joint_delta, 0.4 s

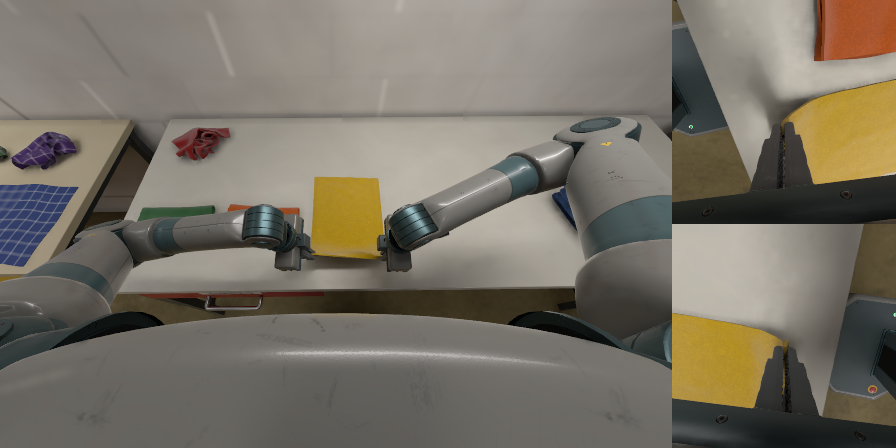R joints 74 34 -117 140 45 -82 25, 358 -144 896, 14 0 -99, -99 1 -14, 4. L joints 40 37 -78 138 40 -90 -1, 361 76 895, 13 -24 -96, 99 -1 14, 4. Torso joints 841. Base. Head 0 62. Camera 119 0 1547, 47 0 -88, 0 -100 0

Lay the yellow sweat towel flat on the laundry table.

R549514529418670580377498 L548494544417666520450502 B500500500
